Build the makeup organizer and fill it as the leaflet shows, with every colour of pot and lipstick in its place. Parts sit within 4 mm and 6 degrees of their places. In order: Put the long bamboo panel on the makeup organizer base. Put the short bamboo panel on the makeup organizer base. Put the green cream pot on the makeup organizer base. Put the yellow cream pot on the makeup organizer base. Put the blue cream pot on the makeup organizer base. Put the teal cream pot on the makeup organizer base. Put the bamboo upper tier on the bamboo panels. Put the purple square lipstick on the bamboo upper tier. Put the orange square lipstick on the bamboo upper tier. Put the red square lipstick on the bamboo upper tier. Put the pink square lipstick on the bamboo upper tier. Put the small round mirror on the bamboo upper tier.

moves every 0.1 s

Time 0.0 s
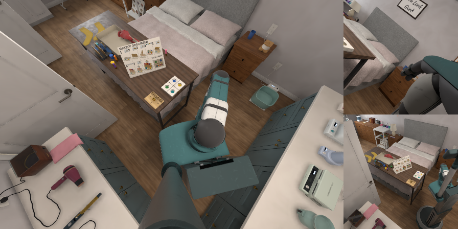C569 R556725347514588546535453581096t515488623i521606624m504606625e565629357 E488569

hold
E491498
E468492
E435485
E401477
E373470
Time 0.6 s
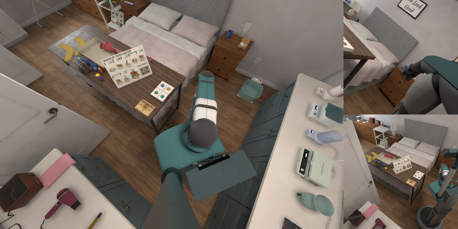C566 R533726355504588547518453586096t515488623i521606624m504606625e540630367 E477566

E358467
E357466
E371470
E398476
E434484
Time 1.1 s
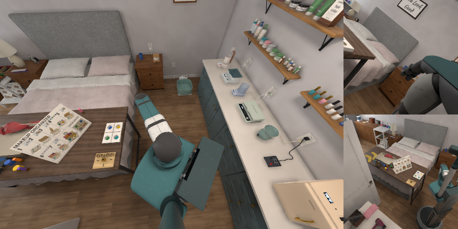C557 R452728347473588539458453578096t515488623i521606624m504606625e449632360 E437557

hold
hold
hold
hold
hold
hold
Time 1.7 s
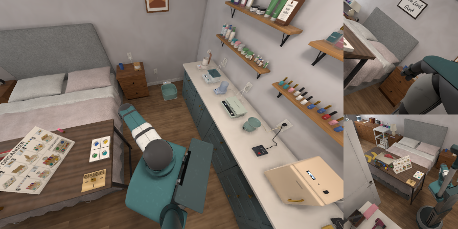C555 R439728340468588535449453572096t515488623i521606624m504606625e435632353 E430555

R495492506497502502500t500503501i500497501m500496500
R490484513494504505500t500512501i500488501m500488500
R483474522491506508500m500488500
R479467527489508509500t500513500i500488500m500488500
R476463530488509510500t500511500i500490500m500488500
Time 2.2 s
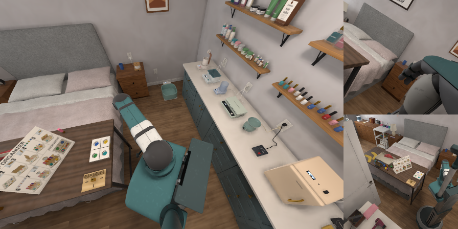C555 R431717349461588526462459583074t515502624i521591625m504592625e434614355 E430555

R476462530487509511500t500512500i500488500m500488500
R476461530487510511500t500514500i500489500m500488500
R476461531487510511500t500512500i500489500m500488500
R476461531488510511500t500510500i500488500m500488500
R476461531488510511500t500509500i500488500m500488500
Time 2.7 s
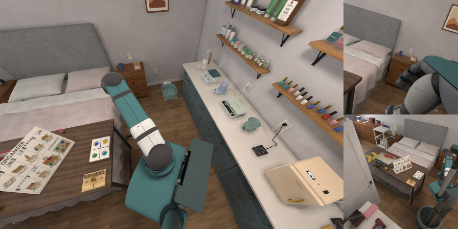C555 R418697364447584514485474595039t515519625i521573626m504573625e439579349 E430555

R475461531487510511500t500509500i500487500m500488500
R475462531487510510500t500510500i500494500m500495500
R476462531488510510500t500504500i500495500m500495500
R476462531488510510500t500504500m500497500
R476462530488510510500t500502499i500496499m500498499
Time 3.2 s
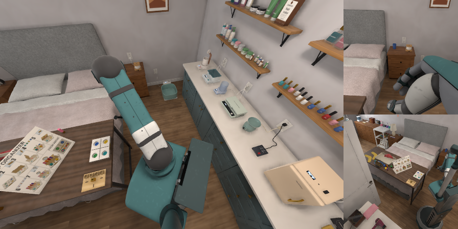C555 R404677380434575507506496600019t515529625i521563626m504563626e448556337 E430555

R478465528489510509500t501511497i500492497m500496498
R483472522491508507500t500503499i500497499m500498499
R488481515494506505500t501508498i500495499m500497500
R494490508t501511497i499494498m500496499
hold
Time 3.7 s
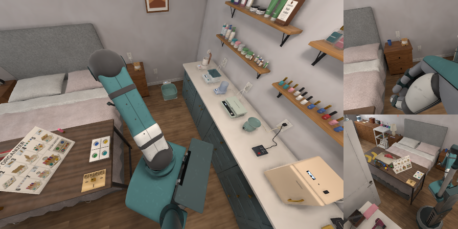C555 R397666388428569505516509598001t516541621i521554623m504559624e452548331 E430555

R500500501500500500500t499493502i500507502m500503501
hold
Rt499490503i501507502
R501503500
R501507500e500507500
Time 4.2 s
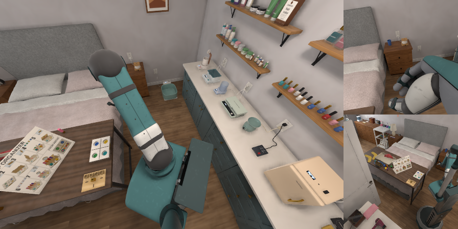C555 R397667388428569505516509598015t515532624i521562625m504562625e452548331 E430555

R500512500e501513499
R500517500e501518498
R500521500e500521500
R500526500e498525502
R500528500e497526504
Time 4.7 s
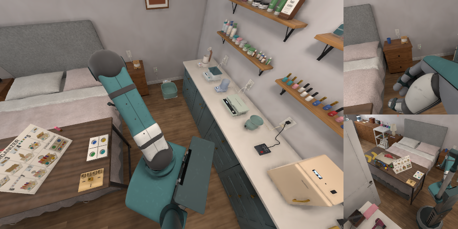C555 R397667388428569505516509598015t515531624i521562625m504562625e452547331 E430555

R500524500e499523502
R500521500e500521500
R500521499e500521499
R500522500e500522500
R500523500e500522500
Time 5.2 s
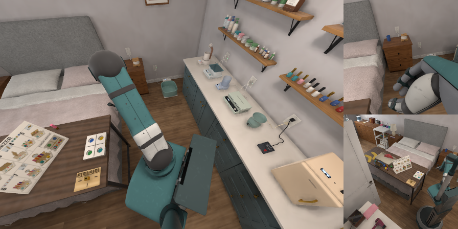C555 R397668388428569505516509598016t515531624i521562625m504562625e452548332 E430555

R500521500e501521499
R501522500e500522499
R500522500e500522500
R500522500e500521500
R500521500e500521500
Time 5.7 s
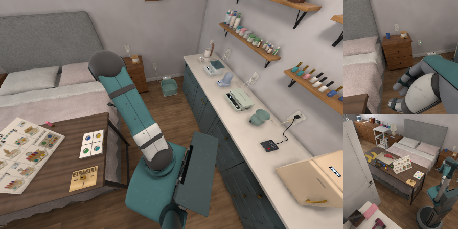C555 R397668388428569505516509598016t515531624i521562625m504562625e452548332 E430555

R500522500e500521500
R500522500e500522500
R500521500e501521499
R500521500e501521499
R500522500e500522500
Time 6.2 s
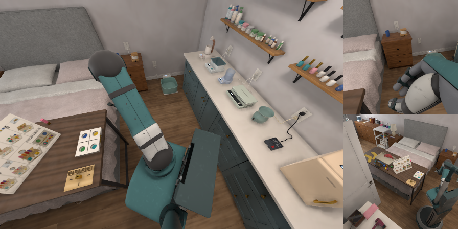C555 R397667388428569505516509598016t515531624i521562625m504562625e452548332 E430555

R500522500e500522500
R500522500e500522500
R501520500e501521499
R501517500e503518497
R500512500e503514496
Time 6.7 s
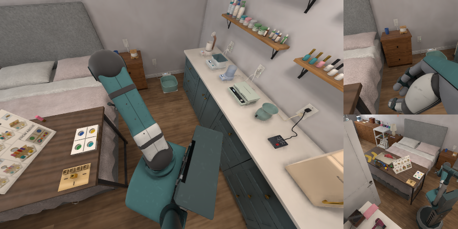C555 R397666388428569505516509598016t515531624i521562625m504562625e452547331 E430555

R500506500
hold
hold
hold
hold
hold
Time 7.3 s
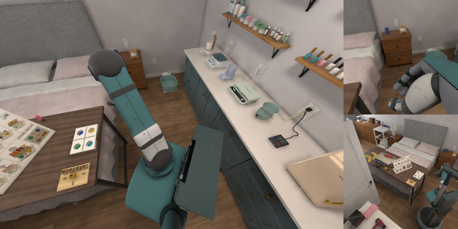C555 R397666388428569505516509598016t515531624i521562625m504562625e453548331 E430555

B500500502
B499500507
B498500515
R500500500 B497500524
R499500499 B496500532
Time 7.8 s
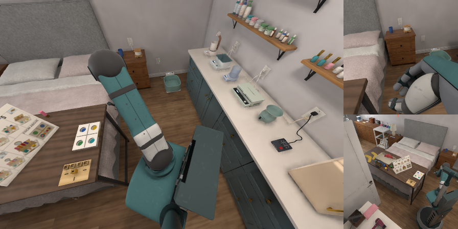C555 R397666388428569505516509598016t515531624i521562625m504562625e453548331 E430555

B495500540
B494500547
B493500554
B492500560
B491500566
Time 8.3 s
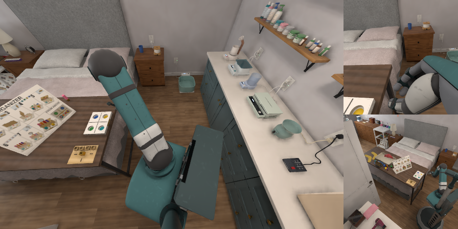C555 R397666388428569505516509598016t515531624i521562625m504562625e453548332 E430555

B491499571
R500500499 B490499576
R499500499 B490499580
B489499582
B489499585
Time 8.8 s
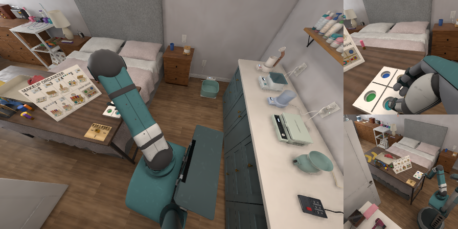C555 R397666388428569505515509598016t515531624i521562625m504562625e452548331 E430555

B489499587
B489499588
B488499587
B488499587
B489499585
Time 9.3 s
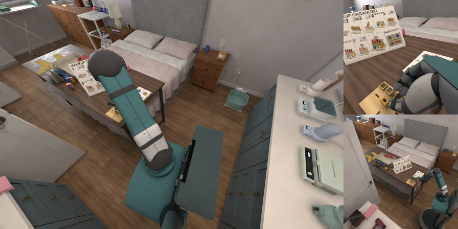C555 R397666388428569505515509598016t515531624i521562625m504562625e452548331 E430555

B490499583
B490499580
B490499576
B490499571
R500500500 B491499566
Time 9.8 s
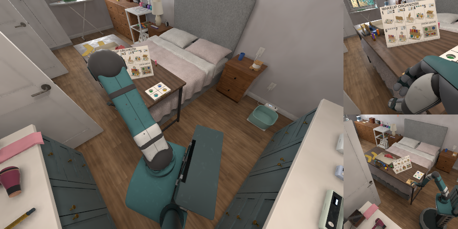C555 R397666388428569505515509598016t515531624i521562625m504562625e453548332 E430555

B492499561
B493499554
R500500500 B494499547
B495500540
R500500501 B496500532
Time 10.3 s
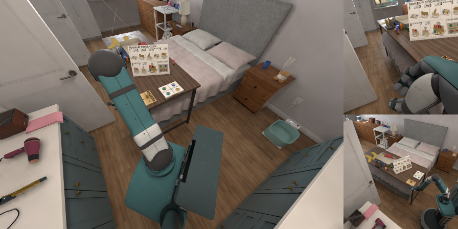C555 R397666388428569505515509598016t515531624i521562625m504562625e453548331 E430555

B497500524
B498500517
R501500500 B499500509
hold
hold
hold
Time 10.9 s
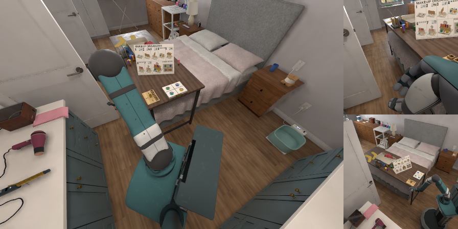C555 R397666388428569505516509598016t515531624i521562625m504562625e452548331 E430555

B502500499
B505500497
B511500495
B516500492
B522500490
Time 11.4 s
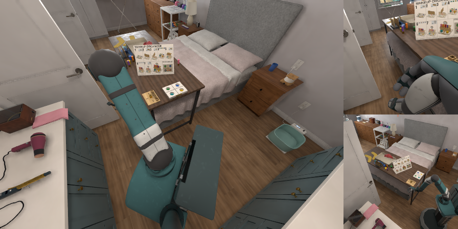C555 R397666388428569505516509598016t515531624i521562625m504562625e452548331 E430555

B526500487
B532500485
B537499482
B542499479
R500501501 B545499478
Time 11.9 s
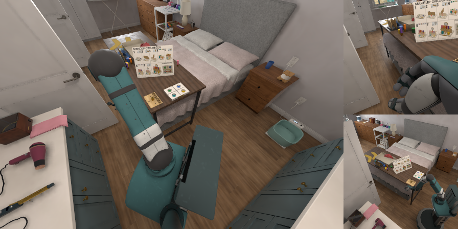C555 R397666388428569505516509598016t515531624i521562625m504562625e452548331 E430555

B550499477
B554499474
B558499471
B561498469
B565498467
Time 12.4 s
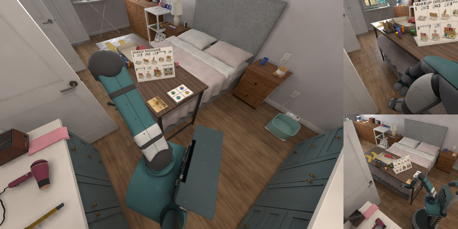C555 R397666388428569505516509598016t515531624i521562625m504562625e452548331 E430555

R500500501 B568498467
B570498466
B572498464
B574497463
B577497462
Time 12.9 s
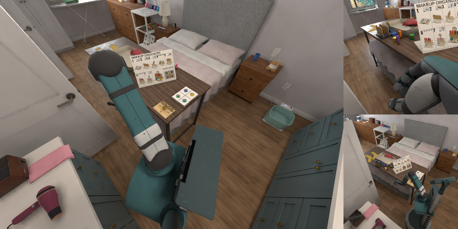C555 R397666388428569506516509598016t515531624i521562625m504562625e452548331 E430555

B577497462
B578497463
B578497462
B579497462
B579497461
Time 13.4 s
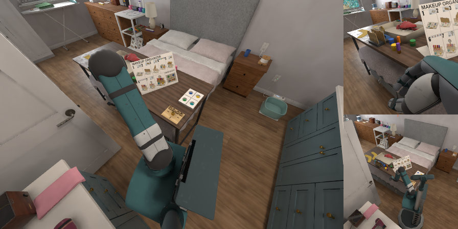C555 R397666388428569506516509598016t515531624i521562625m504562625e453548331 E430555

B578497462
B577497463
B575497463
B574497464
B572497466
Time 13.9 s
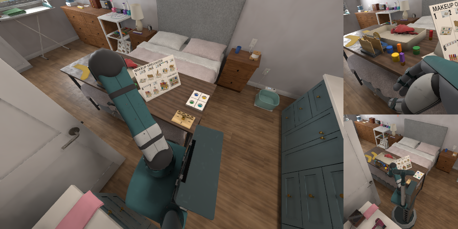C555 R397666388428569506516509598016t515531624i521562625m504562625e453548331 E430555

B570498467
B567498468
B563498469
B560498470
B557498472
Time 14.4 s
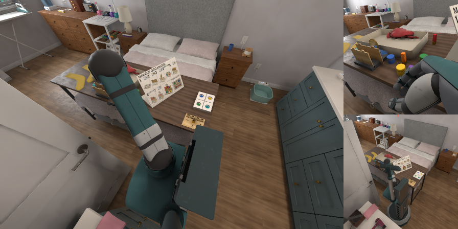C555 R397666388428569505516509598016t515531624i521562625m504562625e453548331 E430555

B553498474
B549498477
B544499480
B540499482
R500500499 B535499484
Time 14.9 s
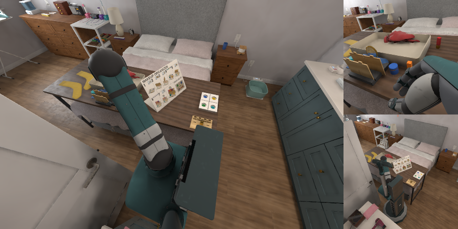C555 R397666388428569505516509598016t515531624i521562625m504562625e453548331 E430555

B530499486
B525499490
B520500492
R500499500 B515500495
B509500496
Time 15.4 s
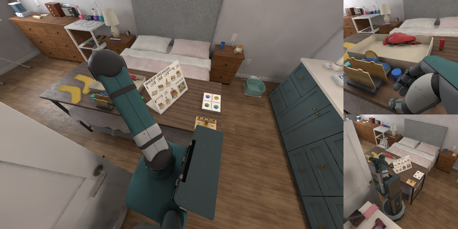C555 R397666388428569505516509598016t515531624i521562625m504562625e453548331 E430555

hold
B501500497
B501500497
B502500496
B503500497
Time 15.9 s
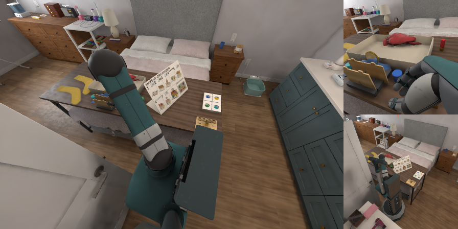C555 R397666388428569505516509598016t515531624i521562625m504562625e453548331 E430555

B504500497
B505500497
B506500497
B507500497
B508500497
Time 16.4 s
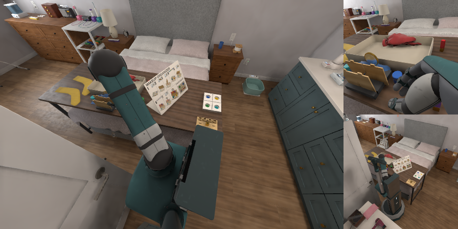C555 R397666388428569505516509598016t515531624i521562625m504562625e452548331 E430555

B509500496
B509500496
B509500496
B510500496
B511500495
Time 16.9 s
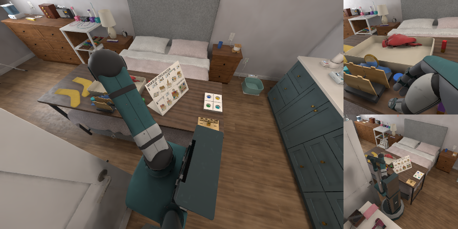C555 R397666388428569505516509598016t515531624i521562625m504562625e452548331 E430555

B511500495
B511500494
B511500494
B511500494
B511500495
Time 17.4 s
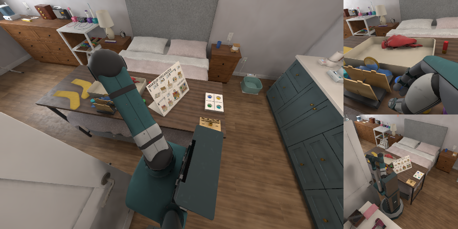C555 R397666388428569505516509598016t515531624i521562625m504562625e452548331 E430555

B511500495
B511500495
B511500494
B511500494
B510500495
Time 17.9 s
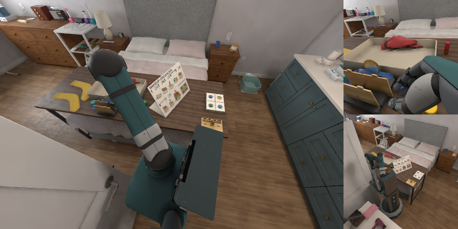C555 R397666388428569505516509598016t515531624i521562625m504562625e452548331 E430555

B509500496
B509500495
B509500495
B508500496
B507500497
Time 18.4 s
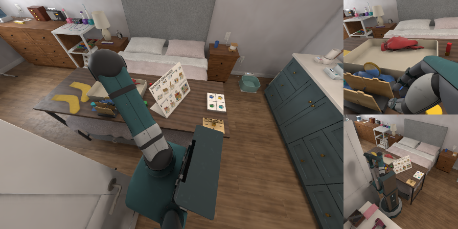C555 R397666388428569505516509598016t515531624i521562625m504562625e453548331 E430555

B506500497
B505500497
B504500497
B503500498
B502500499
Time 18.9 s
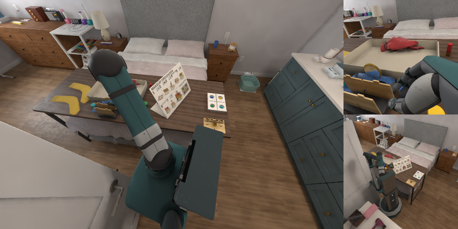C555 R397666388428569505516509598016t515531624i521562625m504562625e452548331 E430555

hold
hold
hold
hold
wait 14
R490501506500499499500
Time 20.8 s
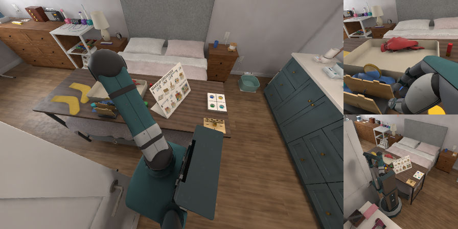C555 R397666388428569505516509598016t515531624i521562625m504562625e452548331 E430555

R479502513500498499500
R466503521499496498500
R458504527499496498500
R455503529500496498500
R457503527500496498500
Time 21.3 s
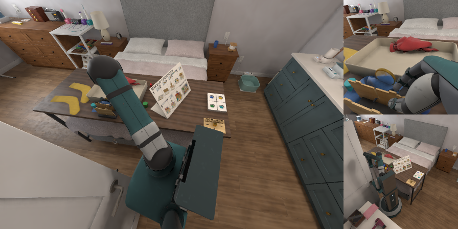C555 R382667397429571501511510599016t515531624i521562625m504562625e446555335 E430555

R467502522500497498500
R478502515500498498500
R489500508
R496500503
hold
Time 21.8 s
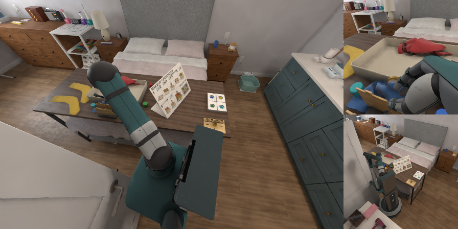C555 R369668405431573497506510599016t515531624i521562625m504562625e441560337 E430555

hold
R500508500
R500516500500500500500
R500521500
R500521500
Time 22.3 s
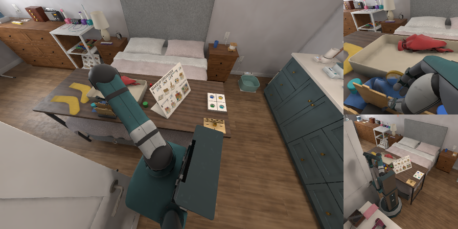C555 R369675405431573497506510599016t515531624i521562625m504562625e440564339 E430555

R500520500
R500516500
R500509500
hold
hold
Rt500505500i500496500m500495500
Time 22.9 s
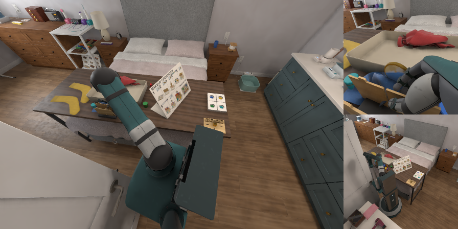C555 R369680405431573497506510599016t515531624i521562625m504562625e438568341 E430555

hold
Rt500505500i500496500m500495500
Rt500505500i500495500m500495500
Rt500504500m500495500
Rt500504500i500495500m500495500
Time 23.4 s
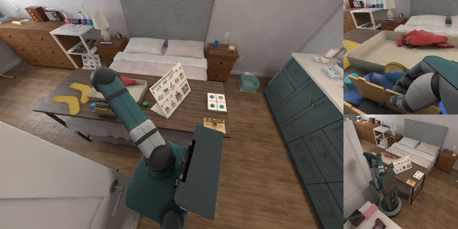C555 R369680405431573497506510599003t515538625i521556625m504555626e438568341 E430555

Rt500499500i500495500m500500499
Rt500504499i500499500m500498499
R500501500t501508497i499497498m500497498
Rt501511497
Ri499496498m500496499
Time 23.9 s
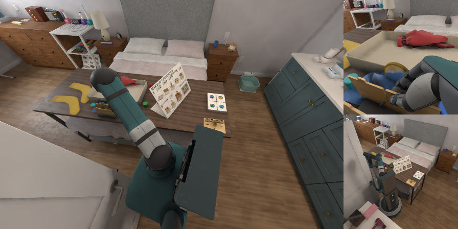C555 R369681406431573498506510599001t515539624i521554625m504554625e438568341 E430555

hold
Rt500508497
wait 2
R500492500
R500483500
R500472500
R501466499
